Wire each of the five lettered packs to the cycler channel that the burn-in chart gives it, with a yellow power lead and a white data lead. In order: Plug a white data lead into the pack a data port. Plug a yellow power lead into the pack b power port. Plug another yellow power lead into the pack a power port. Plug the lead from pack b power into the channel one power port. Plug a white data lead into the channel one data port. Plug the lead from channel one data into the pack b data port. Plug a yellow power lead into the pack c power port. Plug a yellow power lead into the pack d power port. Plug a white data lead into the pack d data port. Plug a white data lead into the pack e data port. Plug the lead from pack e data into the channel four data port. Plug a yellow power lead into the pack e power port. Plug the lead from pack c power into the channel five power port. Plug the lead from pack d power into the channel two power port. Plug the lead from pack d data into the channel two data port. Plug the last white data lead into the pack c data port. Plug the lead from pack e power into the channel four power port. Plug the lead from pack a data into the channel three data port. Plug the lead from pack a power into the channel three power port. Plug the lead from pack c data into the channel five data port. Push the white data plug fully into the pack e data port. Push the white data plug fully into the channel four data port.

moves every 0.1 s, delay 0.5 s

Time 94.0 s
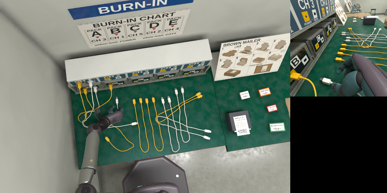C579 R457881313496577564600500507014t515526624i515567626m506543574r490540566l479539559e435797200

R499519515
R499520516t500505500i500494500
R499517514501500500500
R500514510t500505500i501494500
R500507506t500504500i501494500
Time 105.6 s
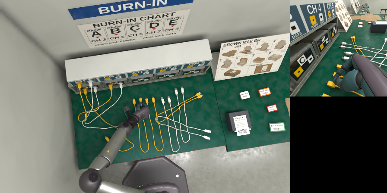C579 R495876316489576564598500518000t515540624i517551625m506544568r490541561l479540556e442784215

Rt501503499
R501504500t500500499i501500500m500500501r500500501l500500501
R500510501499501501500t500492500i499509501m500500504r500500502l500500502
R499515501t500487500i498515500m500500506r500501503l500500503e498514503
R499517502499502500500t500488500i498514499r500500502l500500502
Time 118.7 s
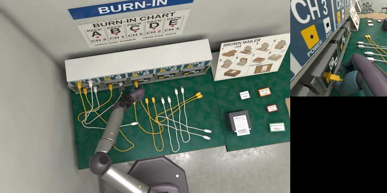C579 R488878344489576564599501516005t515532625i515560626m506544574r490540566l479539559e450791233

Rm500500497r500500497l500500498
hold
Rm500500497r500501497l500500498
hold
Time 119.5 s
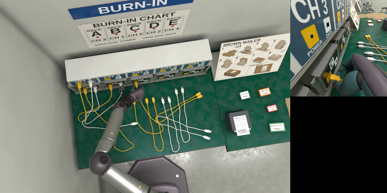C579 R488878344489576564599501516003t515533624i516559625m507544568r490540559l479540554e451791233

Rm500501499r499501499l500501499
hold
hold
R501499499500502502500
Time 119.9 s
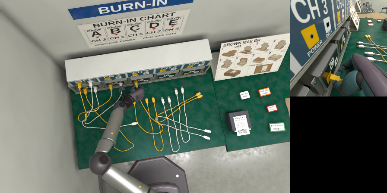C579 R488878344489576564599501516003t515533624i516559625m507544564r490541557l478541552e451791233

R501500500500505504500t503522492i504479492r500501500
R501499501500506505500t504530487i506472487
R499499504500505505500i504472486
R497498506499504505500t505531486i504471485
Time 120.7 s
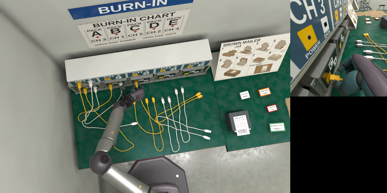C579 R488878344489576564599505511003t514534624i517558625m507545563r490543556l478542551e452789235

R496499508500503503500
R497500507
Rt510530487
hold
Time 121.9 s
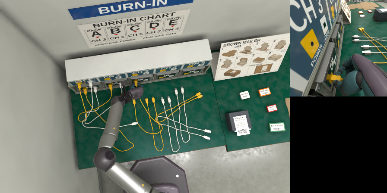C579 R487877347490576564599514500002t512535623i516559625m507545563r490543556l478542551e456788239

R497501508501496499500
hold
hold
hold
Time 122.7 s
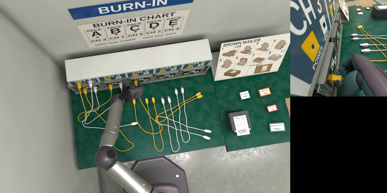C579 R486877348489577563599516497001t509536623i516559625m507545563r490543556l478542551e457787240

R502492493t502494500i499506499m500500502r500499502l500499501
R504483484t505493501i500505500m500498506r500500504l501497503
R510477473t505495501i500503500m500499504r500499504l501498505
R519479464t504498501m500498505
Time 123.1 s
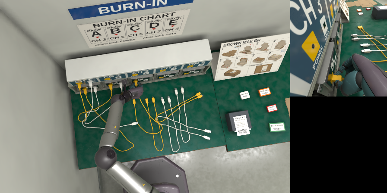C579 R486877348489576564599516497003t508535623i516561626m507545563r490543556l478542551e457787240

R532488457501497498500m500498504r500497504l500500502
R542497453501493495500r500498504l500500502
R548506451501489492500m499500502r500499504
R549509452502487490500m499501502l501500502
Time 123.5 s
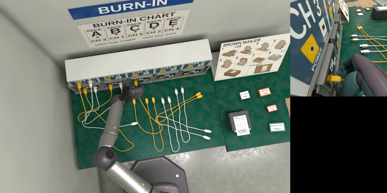C579 R487874345489576564599516497013t512528623i515567625m507544567r490542559l478539553e455782236

R547513457502488491500
R541515464502490492500l501500502
R528519480501493495500m500501502
R514522494500496497500l500500501
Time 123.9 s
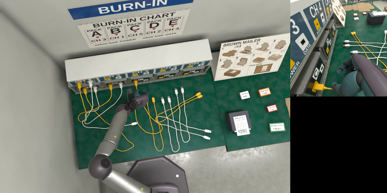C579 R498870330489576564599513502013t515527624i515567625m507542571r490540564l478539557e451775228

R505517501500498499500
hold
hold
hold
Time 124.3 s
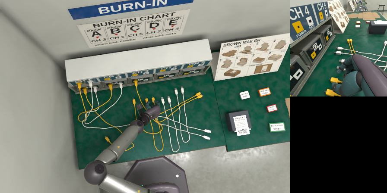C579 R514875315488576564599502517013t515527624i515567625m506543573r490540566l479539559e446785225

R499505505499500500500
R497512511498501499500
R496518516
R497520516t500504500i500496500
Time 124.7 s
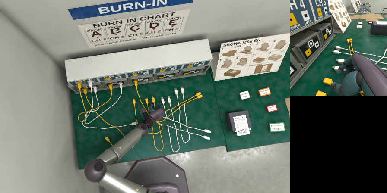C579 R516881315487576563598500520014t515527624i515567625m506543574r490540566l479539559e446790226

R498517514499500500500
R499514510t500504500i500495500
R500508506t500504500i500495500
Ri500495500
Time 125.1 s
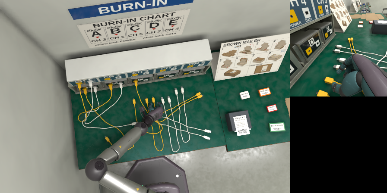C579 R515884318488577562598500519014t515527624i515567625m506543574r490540566l479539559e447793228

Rt500504500i500495500
Rt501502499i501496499
Rt501508498i501491497m500500498r500501498l500501498
Rt501514495i502487494m500500497r500500497l501500497
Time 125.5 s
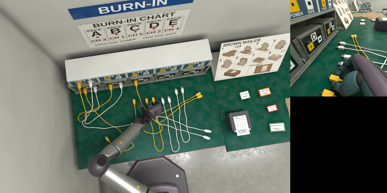C579 R514890323488578561598500519006t515532624i515562625m506543574r490540566l479539559e448797231

Rt501515495i502487495m500500497r500500497l501501497
Rt501516495i502487495m500500497r500500497l501501498
Rm500500497r500500497l501500498
R501496499i502486495m500500497r500500497l500500498
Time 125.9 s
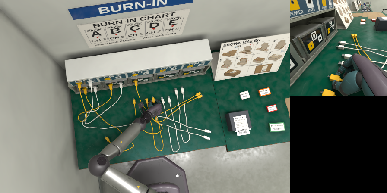C579 R514890323488578561598500519004t515532624i516559626m506543574r490540565l478539559e448798231

R501486499t502514495m500500497r500500497l500500498
R502474500
R504462504m500500497r500501498l500501498
R512460513500501500500
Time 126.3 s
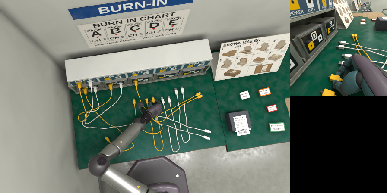C579 R514890323488578561598500519003t515533624i516559625m506544570r490540561l479540555e448798231

R525468528501502500500t502514496m500500497r500501498l500501498
R534482541502502501500
R536495547502502501500
R528503544m500501498r500502499
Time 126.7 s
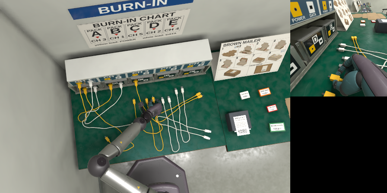C579 R514883323488578561598500519003t515534624i516559625m506544567r490540558l479540553e449790231

R516508535501501500500
R506509525
R501506513
R500502505
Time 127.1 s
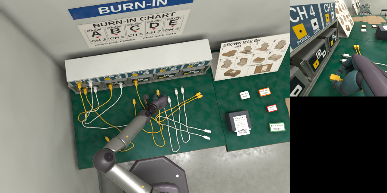C579 R524875336489577563599500517003t515534624i516559625m506544564r490541557l478541551e459783241

hold
hold
hold
hold
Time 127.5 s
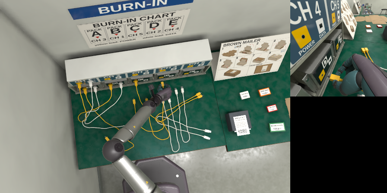C579 R528878346490577563599500516004t515533624i516559625m506545562r490543556l478541551e466788248

hold
hold
hold
hold
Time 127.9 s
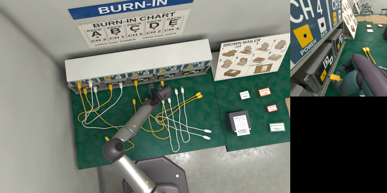C579 R528878347490577563599500516004t515533624i516559625m506545562r490543556l478541551e466788248

hold
hold
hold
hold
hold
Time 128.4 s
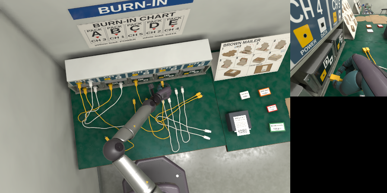C579 R528878347490577563599500516004t515533624i516559625m506545562r490543556l478541551e466788248

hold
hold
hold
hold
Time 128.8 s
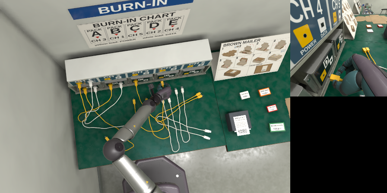C579 R528878347490577563599500516004t515533624i516559625m506545562r490543556l478541551e466788248

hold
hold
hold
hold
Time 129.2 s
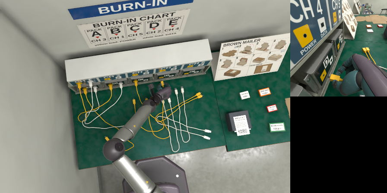C579 R528878347490577563599500516004t515533624i516559625m506545562r490543556l478541551e466788248

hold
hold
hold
Rt500515495i502487496
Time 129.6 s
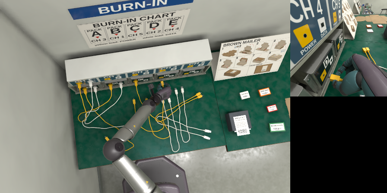C579 R528878347490577563599500516004t515533624i516559625m506545562r490543556l478541551e466788248

hold
hold
hold
hold
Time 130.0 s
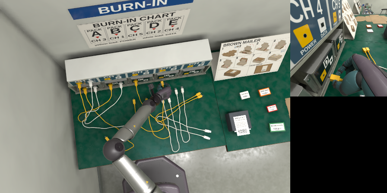C579 R528878347490577563599500516004t516533624i516559625m506545562r490543556l478541551e466788248

hold
hold
hold
hold
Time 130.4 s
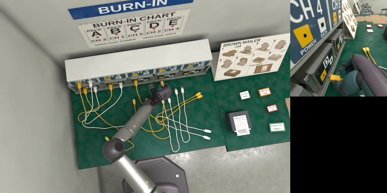C579 R528878347490577563599500516004t514534624i516559625m506545562r490543556l478541551e466788248

R500500504498501500500t503515495
R499499508496502500500
R499499509496502500500
R499499507
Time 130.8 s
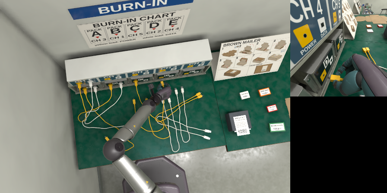C579 R528878347490577563599500516004t514534624i516559625m506545562r490543556l478541551e466788248

R500499506499501500500
R499498506500502501500
R498499506500503502500
R498499506500504503500
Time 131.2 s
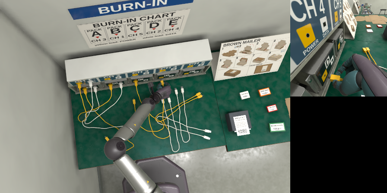C579 R527878349491579561599500514004t515534624i516559625m506545562r490543556l478541551e468787250

hold
Rt501514496i502485495
hold
R499499501
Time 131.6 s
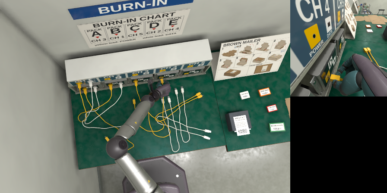C579 R527878351492579560599501512004t515534624i516560625m506545562r490543556l478541551e470787251

hold
hold
hold
hold
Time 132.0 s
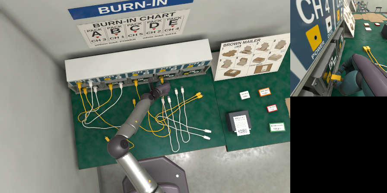C579 R527878352492579560600503509003t514534624i515560626m506545562r490543556l478541551e471786252

hold
hold
hold
hold
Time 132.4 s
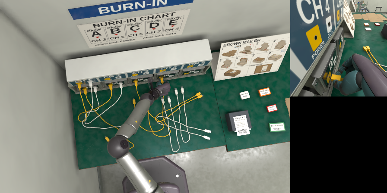C579 R527878352492579560600503509003t514534624i515560626m506545562r490543556l478541551e471786252

hold
hold
Rt504513495i503484494
hold
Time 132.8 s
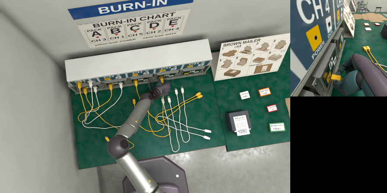C579 R527878352492579560600503509003t514534624i515560626m506545562r490543556l478541551e471786252

hold
hold
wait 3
R498499501500500501500
R498499501500501501500t503522492i504478491m500500501
